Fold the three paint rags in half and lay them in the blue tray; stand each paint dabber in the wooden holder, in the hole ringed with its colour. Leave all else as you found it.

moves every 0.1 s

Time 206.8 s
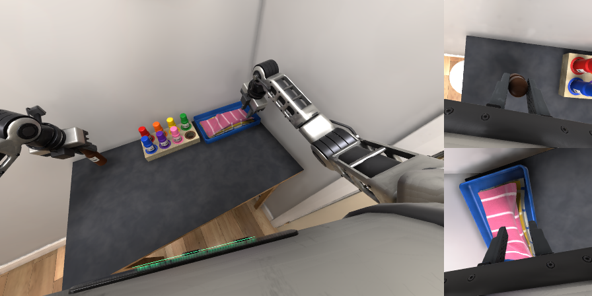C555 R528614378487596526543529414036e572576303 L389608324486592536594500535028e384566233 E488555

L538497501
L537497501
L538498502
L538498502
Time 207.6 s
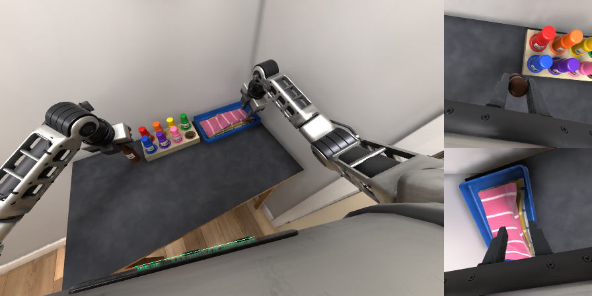C555 R528614378487596526543529414036e572576303 L421606326486592536594500535028e394576245 E488555

L536499510
L535499511
L535499513
L534500514
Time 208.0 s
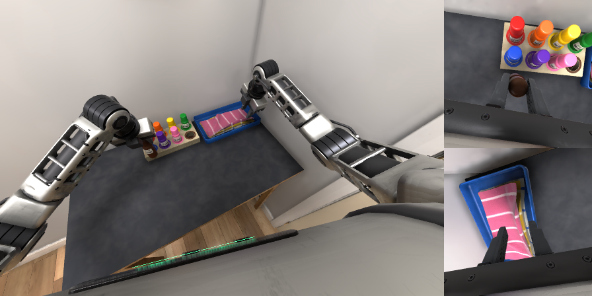C555 R528614378487596526543529414036e572576303 L436606332486592536594500535028e404580255 E488555

L534500515e521502524
L534500516
L533499517
L533499518
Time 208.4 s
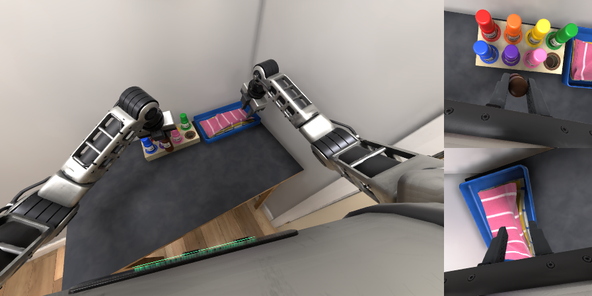C555 R528613378487596526543529414036e572576303 L451605339486592536594500535028e414580266 E488555

L532499518
L532500520
L530501522
L523500527
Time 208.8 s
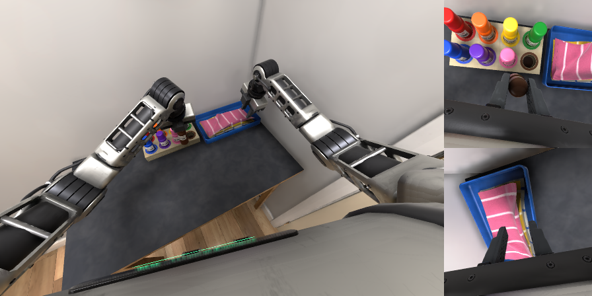C555 R528613378487596526543529414036e572576303 L464606348486592536594500535028e426579275 E488555

L515501530
L505505531
L498510529
L495512520
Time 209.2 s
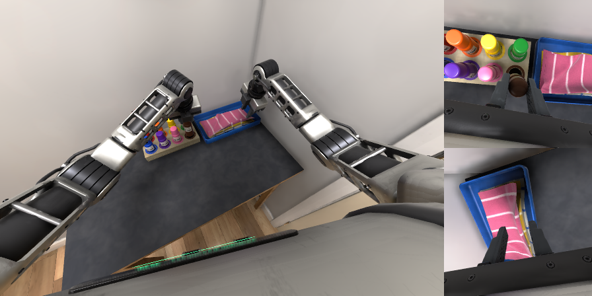C555 R528613378487596526543529414036e572576303 L466608361486592536594500535028e434574282 E488555

L496511509
L498507503
hold
hold
hold
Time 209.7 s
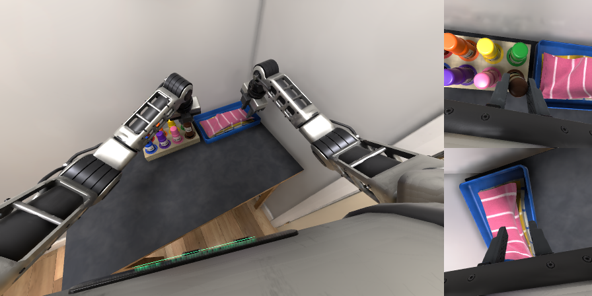C555 R528613378487596526543529414036e572576303 L465611362487592536594500535028e435573282 E488555

L500501500
L500503500
L500504500
L500505500
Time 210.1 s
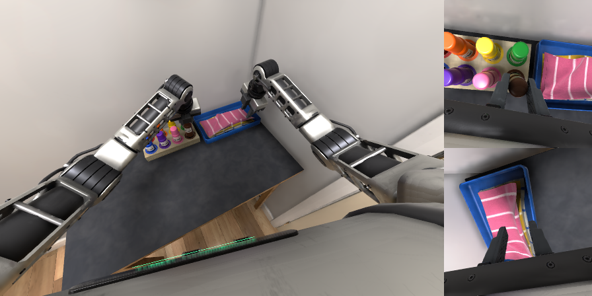C555 R528613378487596526543529414036e572576303 L465612362487592536594500535028e435574282 E488555

L500505500
L500505500
L500505500
L500506500
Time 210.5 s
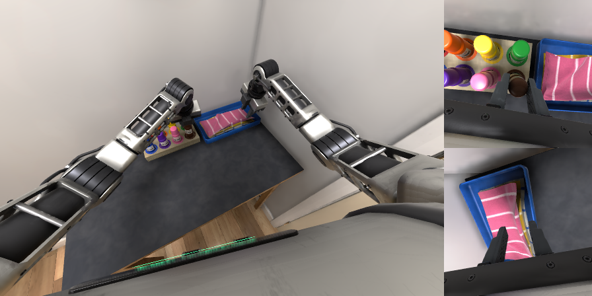C555 R528613378487596526543529414036e572576303 L465615362487592536594500535028e435574282 E488555

L500506500
L500505500
L500505500
L500505500
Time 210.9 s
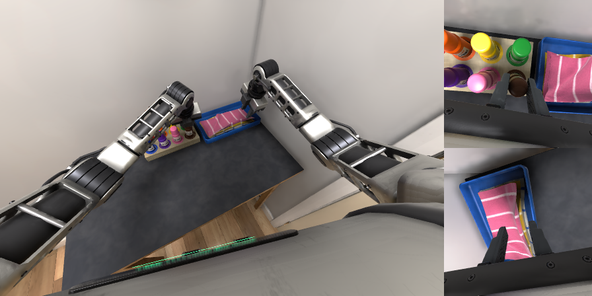C555 R528613378487596526543529414036e572576303 L465617362487592536594500535028e435575281 E488555

L500505500
L500505500
L500504500
L500502500
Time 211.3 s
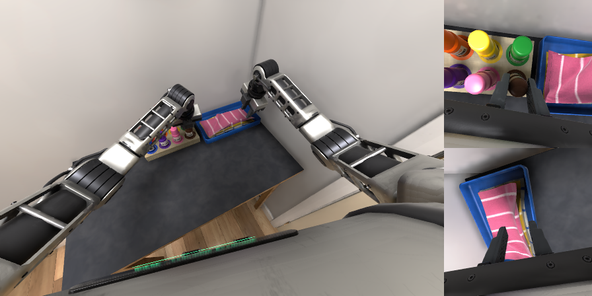C555 R528613378487596526543529414036e572576303 L465619363487592536594500535028e436576281 E488555

hold
hold
L500501500500500500518
hold
hold
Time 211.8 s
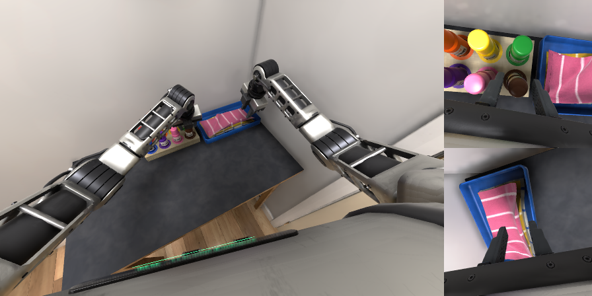C555 R528613378487596526543529414036e572576303 L465619362486592536594500535046e436576281 E488555

hold
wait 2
L500497499
L501494498
R499499500 L501488495
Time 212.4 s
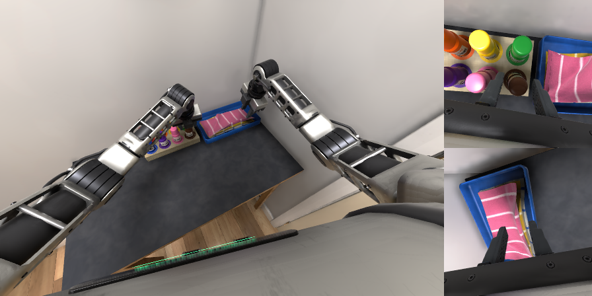C555 R528613378487596526543529414036e572576303 L465618362487592536594500535046e435576281 E488555

R498498499 L502480492e492497500
R496496498501500501507 L501475489
R493495497503500502500 L500473487
R490494495503500502516 L496477484500500500512
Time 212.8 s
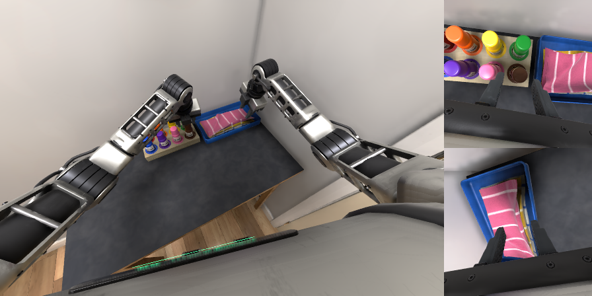C555 R526612377486595528542531415043e572576303 L466608357486592537594500535046e432575281 E488555

R487493492503500501500 L494483481
R484492489503500501513 L490489477500500501525
R482492486504500502500 L487491474
R481493483503500502514 L485493472500500500513
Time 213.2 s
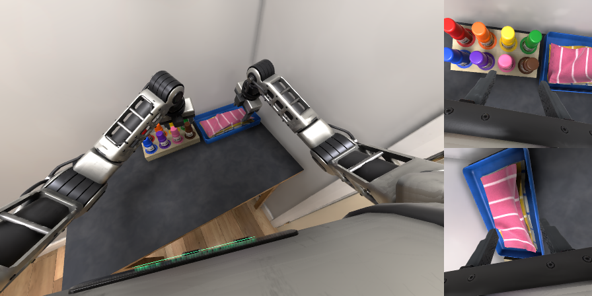C555 R520609373484593533542537417070e572578301 L462602348486592537594500535071e426577276 E488555

R480493482503500502500e502503496 L483495472
R480493481503500501508e503501497 L482497473499500500508
R482494482503500501500e502501498 L482497475
R482495482502500501505e500501499 L482497476500500500505
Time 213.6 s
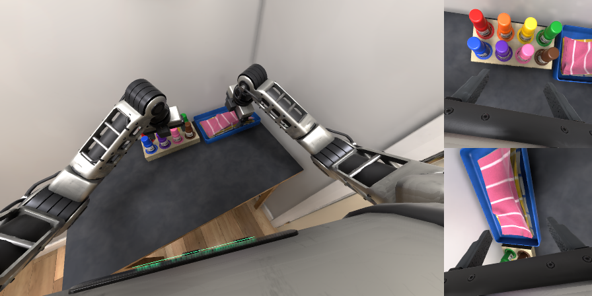C555 R511606365482591537541541419092e572580299 L454600336486592537594500535092e417580268 E488555

R482495482502500501500e499501500 L482498477
R482494482502500502506e500498502 L481499477499500500506
R482495482502500502500e502496504 L480499477
R483496482502500501505e499497503 L479499478500500500505
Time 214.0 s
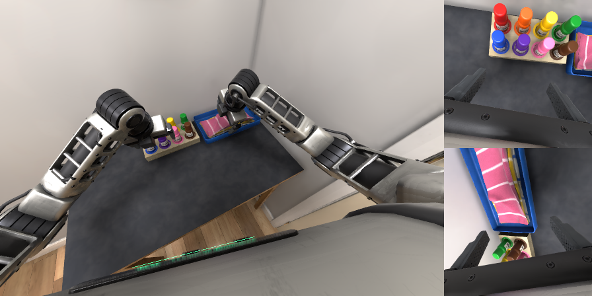C555 R505604358480590540540544420103e573579300 L447599327487592537594500535103e409582259 E488555

R483496482e497499502 L479500479
R485497484501500501500e497498502 L482499483
R490498489e498500501 L487500489
R495499494 L493500494
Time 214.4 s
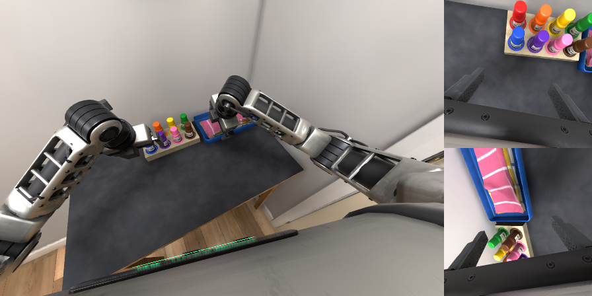C555 R498603350479589542539547421108e571579301 L439599319487592537594499535108e402581251 E488555

R498500498500499500500 L497500498
hold
hold
hold
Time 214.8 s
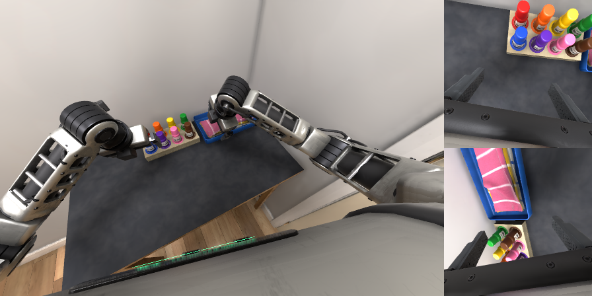C555 R497602349479588542540547421108e571579301 L438599318487592537594500535108e401581250 E488555

hold
hold
hold
hold
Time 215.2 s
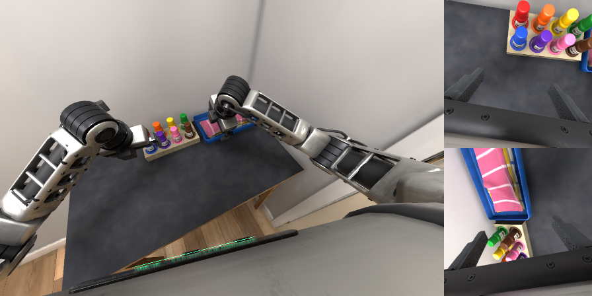C555 R497602349479589542540547421108e571579301 L438599318487592537594500535108e401581250 E488555

hold
hold
hold
hold
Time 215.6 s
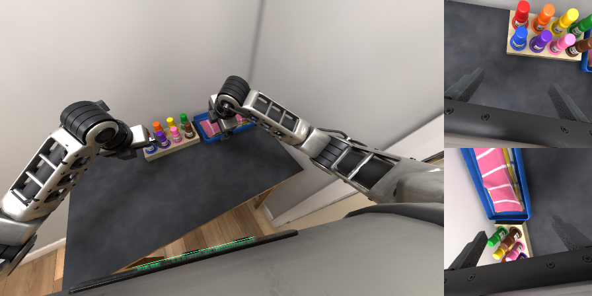C555 R497602349479589542540547421108e571579301 L438599318487592537594500535108e401581250 E488555

done
